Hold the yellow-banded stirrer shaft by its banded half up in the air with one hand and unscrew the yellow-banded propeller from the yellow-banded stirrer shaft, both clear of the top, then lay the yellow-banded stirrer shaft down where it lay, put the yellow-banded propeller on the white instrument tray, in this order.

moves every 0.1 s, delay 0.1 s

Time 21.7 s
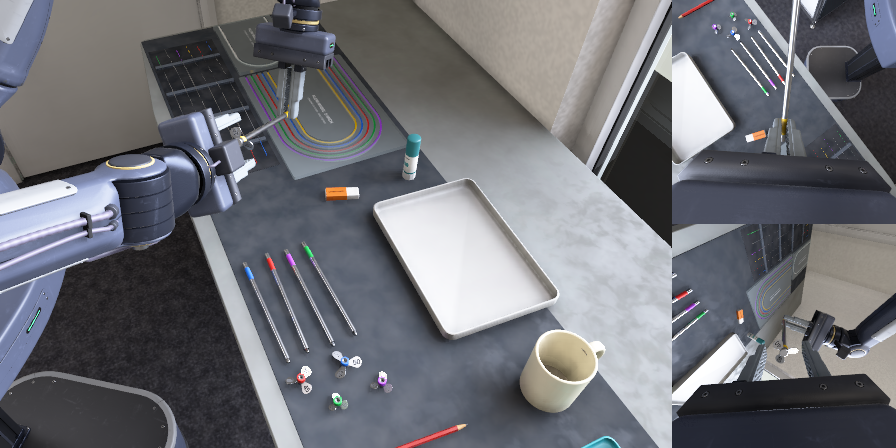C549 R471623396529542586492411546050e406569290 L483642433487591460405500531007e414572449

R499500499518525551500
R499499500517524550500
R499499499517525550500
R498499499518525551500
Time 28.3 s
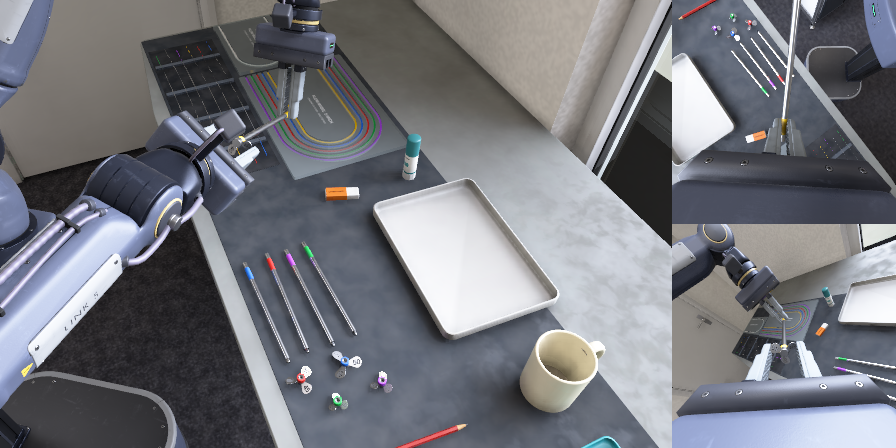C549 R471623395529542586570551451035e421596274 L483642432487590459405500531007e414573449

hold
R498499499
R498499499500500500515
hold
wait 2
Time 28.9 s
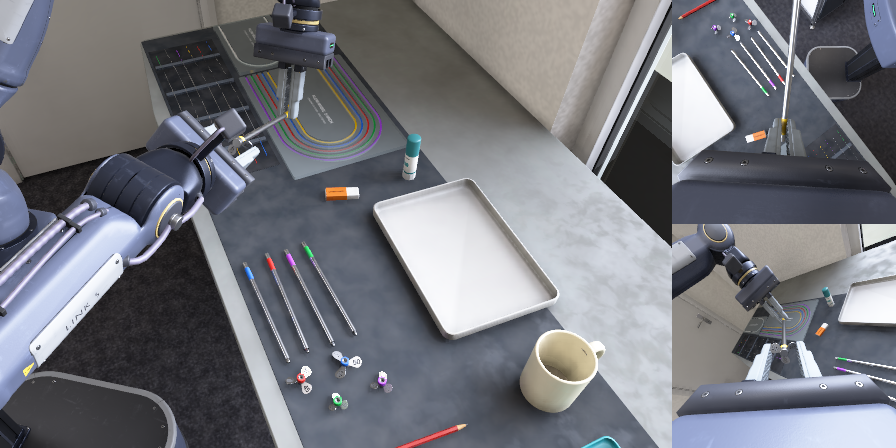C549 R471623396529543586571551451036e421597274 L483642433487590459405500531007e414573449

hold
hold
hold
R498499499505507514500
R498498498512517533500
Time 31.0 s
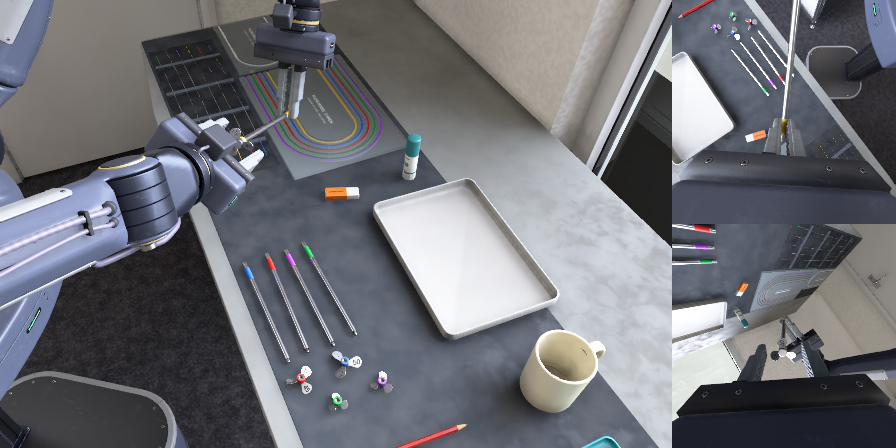C549 R471623396529542586439439550050e408573286 L483642433487591460405500531007e414573449

R499500499517525551500
R499499499518525551500
R498498500518525551500e491488516
R498499499518525551500
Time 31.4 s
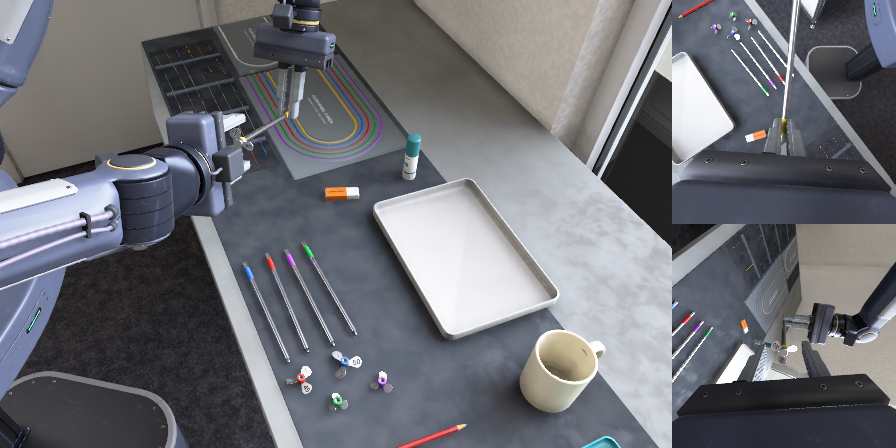C549 R471623396529542586515409539050e405568292 L483642433487591460405500531007e414573449

R499499500517525550500
R499500499517525550500
R499499500517525549500
R498499499518525550500
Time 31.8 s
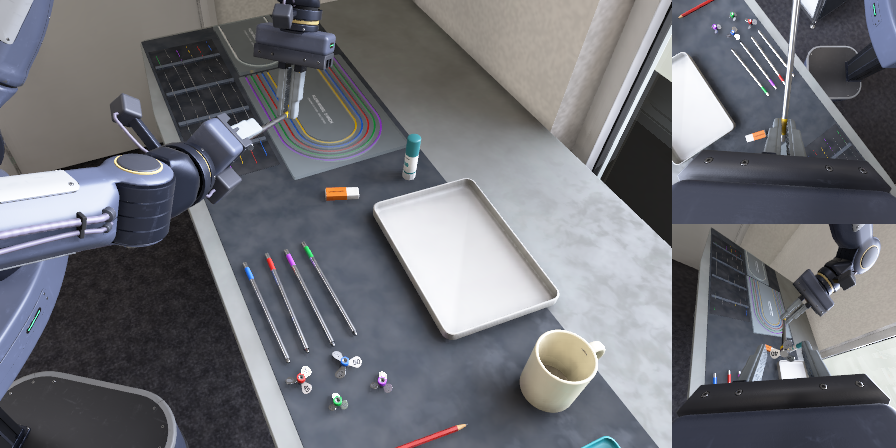C549 R471623396529542586580440503050e402564298 L483642433487591460405500531007e414573449

R498499499518525551500
R499499499518525551500
R499499500517524550500
R499500499517525550500
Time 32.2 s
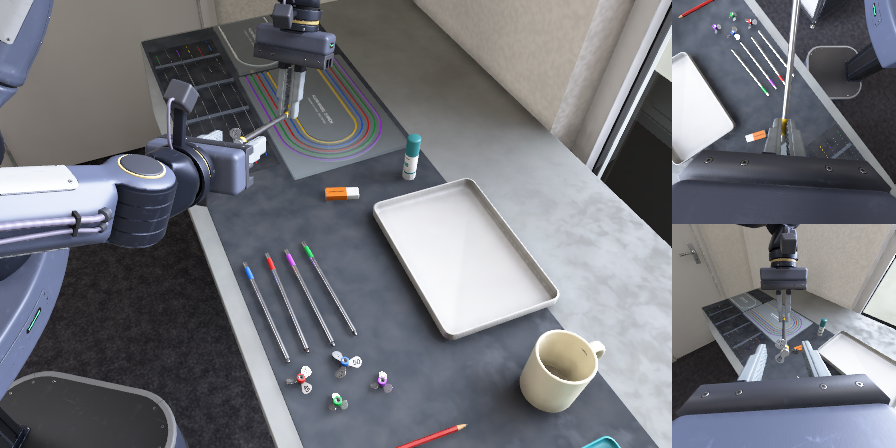C549 R471623396529542586593511464050e399562303 L483642433487591460405500531007e414573449

R499499499513519537500
R499499499507509518500
hold
R498500499500500500480
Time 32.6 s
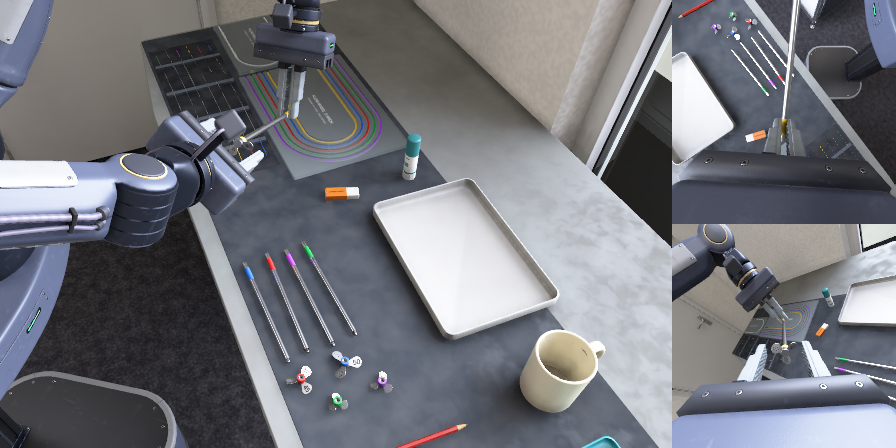C549 R471623396529542586569553451050e398561305 L483642433487591460405500531007e414573449

R498499500
hold
R499499499500500500500
hold
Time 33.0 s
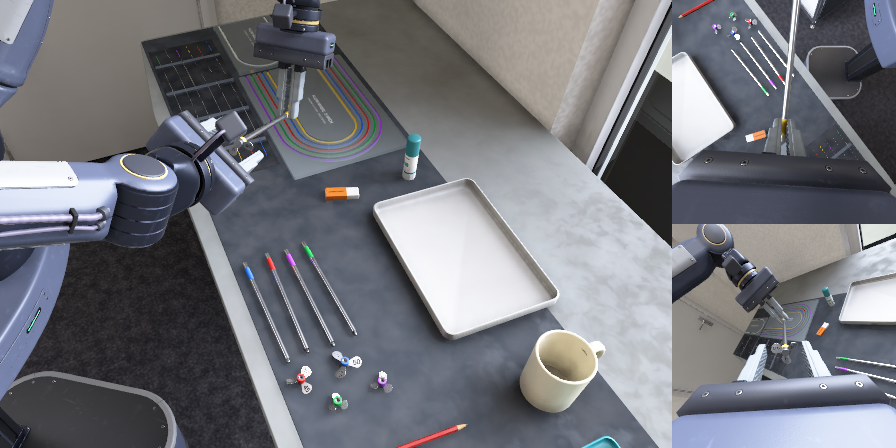C549 R471623396529542586570553451046e398561305 L483642433487591460405500531007e414573449

hold
hold
hold
R498499499493490480494
R498499499486480460500
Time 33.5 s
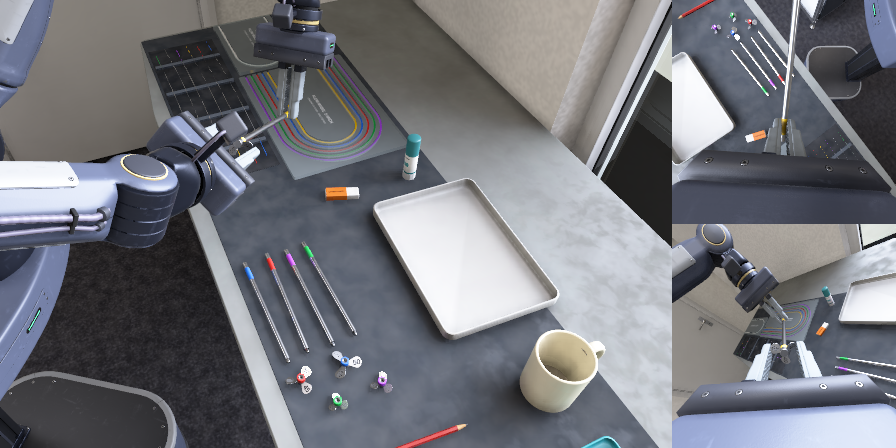C549 R471623396529542586571551451035e398561304 L483642433487591460405500531007e414573449

R499499499483475450500
R499499499483475450500
R498499499483475449500
R498499499482475448500
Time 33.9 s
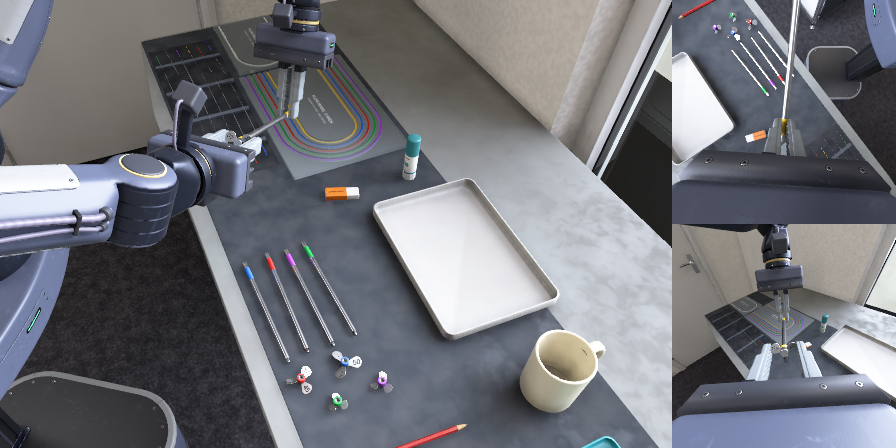C549 R471623396529542586596481477035e401563299 L483642433487590459405500531007e414573449

R498499499483475450500
R499499499482474449500
R499499499482474449500
R498499500483475450500
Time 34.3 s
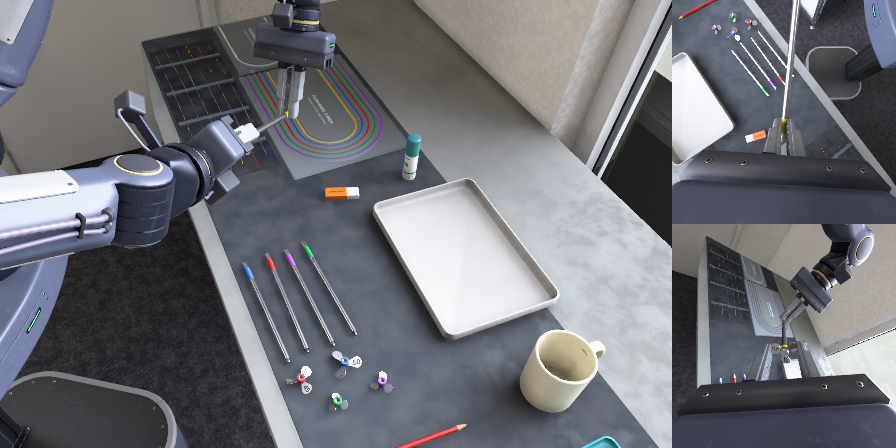C549 R471623396529542586559421519035e404566294 L483642433487590459405500531007e414573449

R498500500483475449500
R498500499483475450500
R498499499482475450500 L499499499501500500500
R498499500482475449500
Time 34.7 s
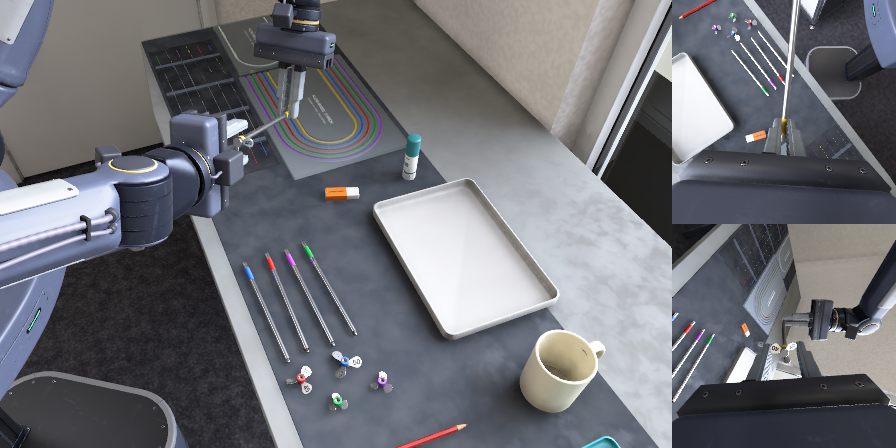C549 R471623396529542586483413547035e407571288 L483642433487590459405500531007e414573449

R499499500482475449500
R499499499482475449500
R499499499483476450500
R498499499483476450500
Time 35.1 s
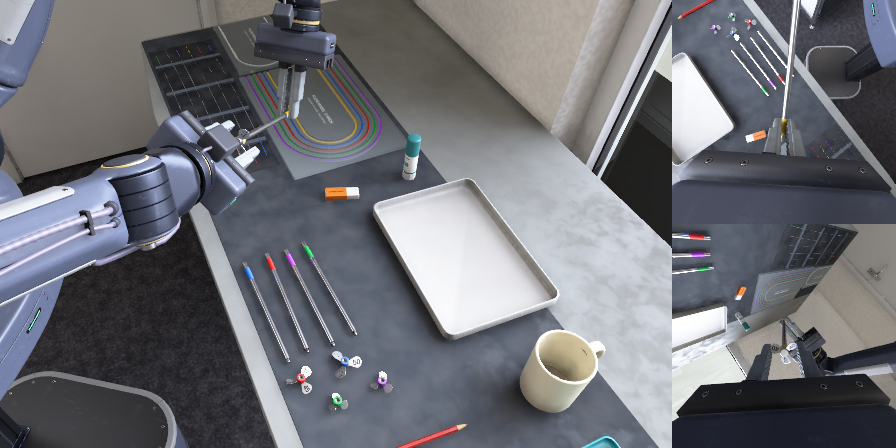C549 R471623396528542586419463545035e410575284 L483642433487590459405500531007e414573449

R498499499483475449500
R498499499483476450500
R499499500483475449500e507511494
R499499500483475449500
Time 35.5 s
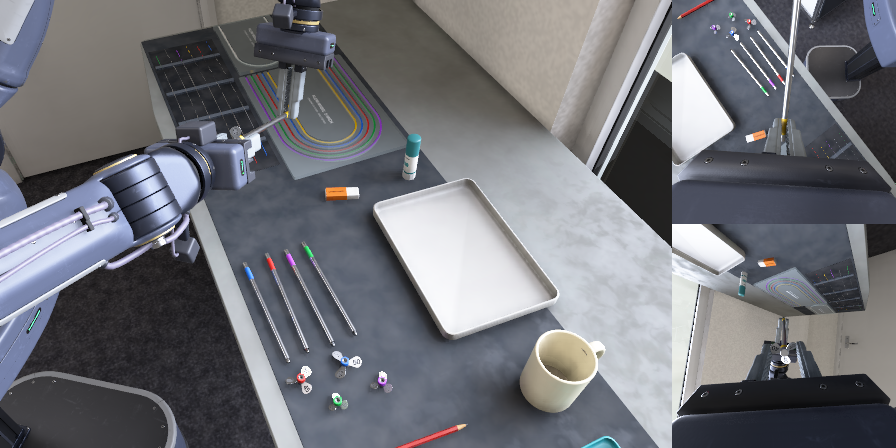C549 R471623396529542586408537512035e413580281 L483642433487591460405500531007e414573449

R498499500483475450500
R498499499483476450500
R498499499483475449500
R498499499483475449500
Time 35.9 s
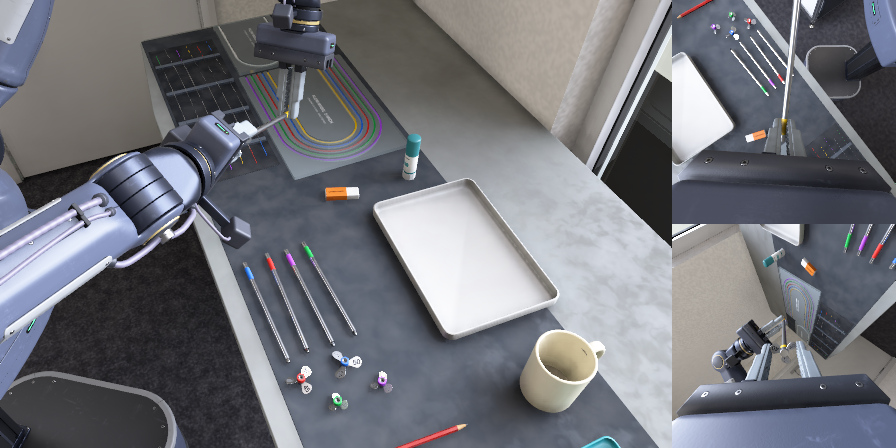C549 R471623396529542586458586472035e416585278 L483642433487591460405500531007e414573449

R498499498483475449500
R498498498483474449500
R498498498483475450500
R498498498484476452500
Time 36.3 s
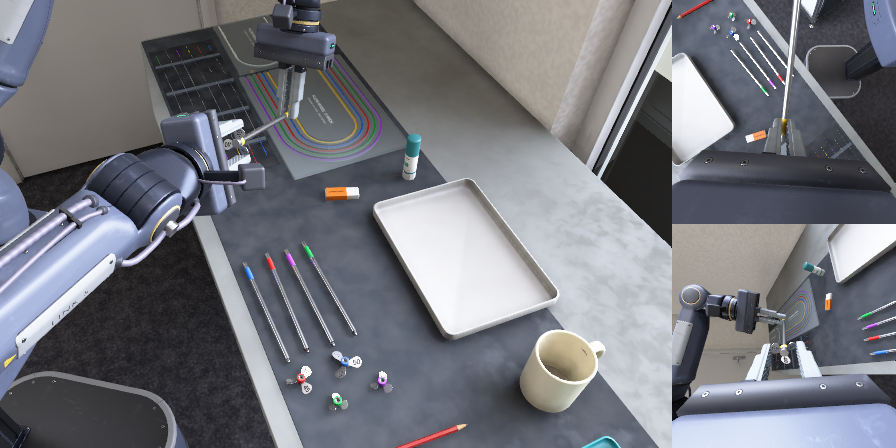C549 R471623395528543586536578449035e419593275 L483642432487591460405500531007e414573449

R498498499490485469500
R498498499497494488500
hold
R498499498
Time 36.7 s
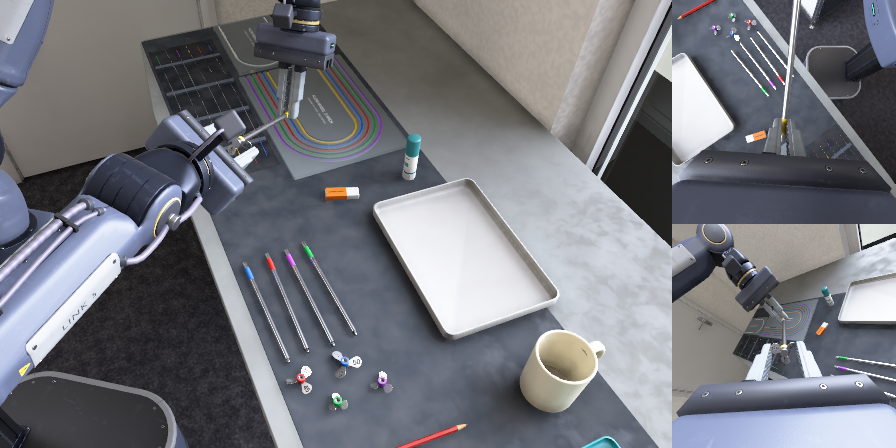C549 R471623395529542586570552451035e420596274 L483642432487591460405500531007e414573449

R498499498501500501515 L499499500
hold
hold
hold
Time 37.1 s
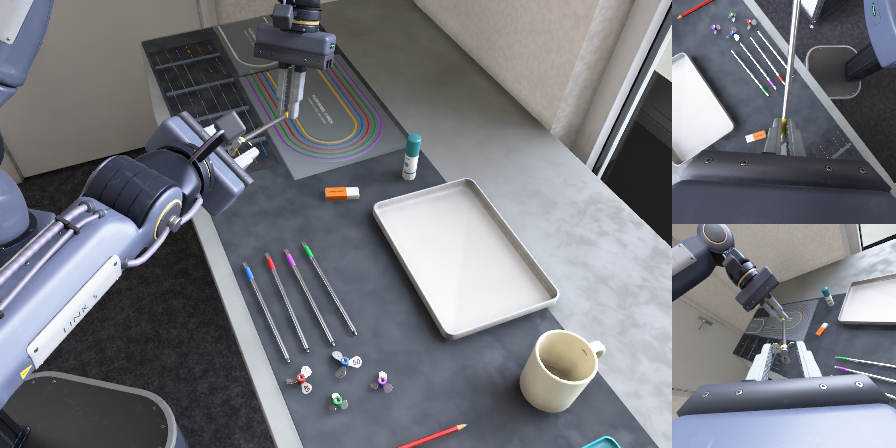C549 R471623395529542586570552451035e421596274 L483642432487591460405500531007e414572449

hold
hold
R498499500501502503500
R498499500507510520500
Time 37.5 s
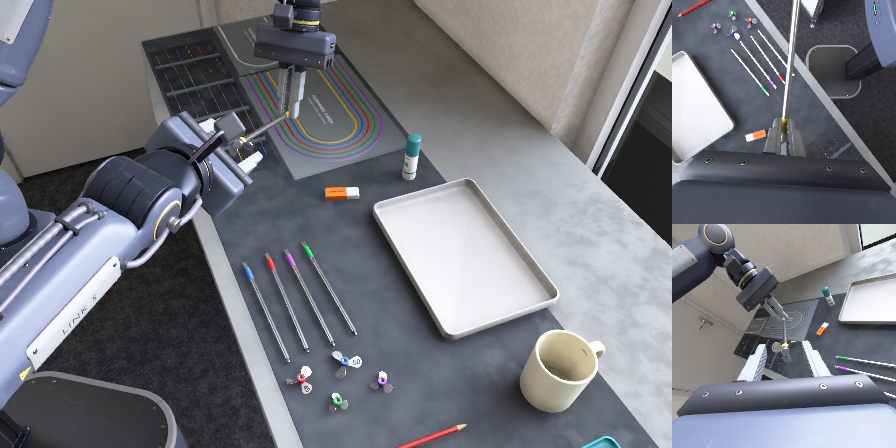C549 R471623395529542586569553451050e420596274 L483642433487591460405500531007e414572449

R498499500513518538500
R499499499517524549500
R499499499517525550500 L498499499499500500500
R499499499518525550500
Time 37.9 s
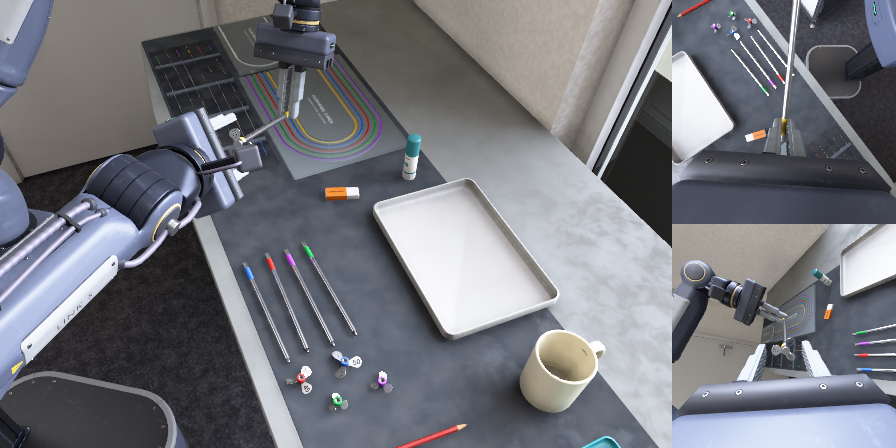C549 R471623395529542586518586452050e418590276 L483642433487591460405500531007e414573449

R499500499517525550500
R499500499517524550500 L499498499
R499499499517524550500 L499498499
R499499499517525550500
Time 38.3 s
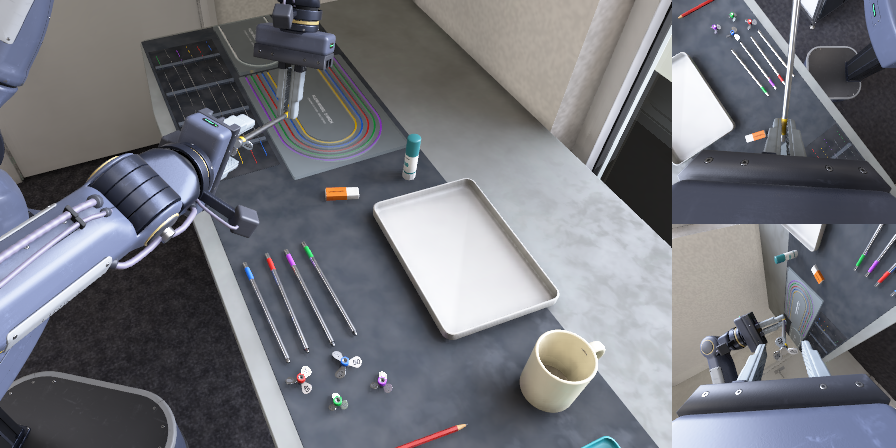C549 R471623395528542586443580480050e415584278 L483642433487590459405500531007e414573449

R498499499517525550500
R498499499517524549500e492485510
R499500499517524549500
R499499500517525550500
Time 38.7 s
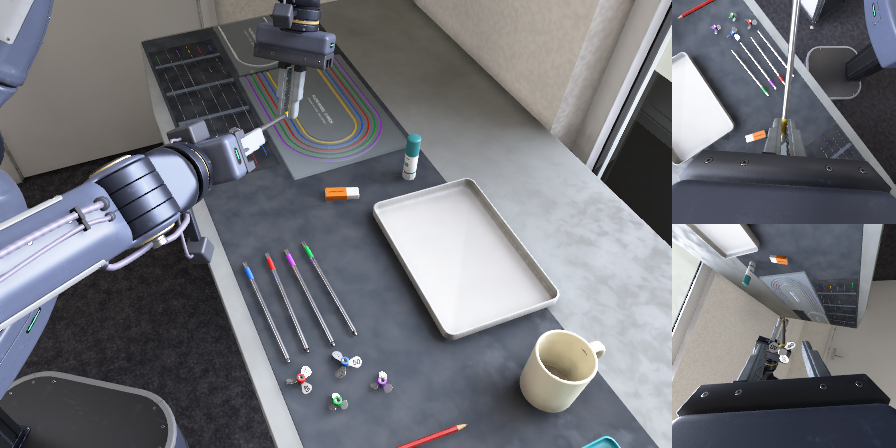C549 R471623395529542586405522521050e411577282 L483642433487590459405500531007e414573449

R499499500517525551500
R498499499517524550500
R498499499517524549500
R499499499518525550500
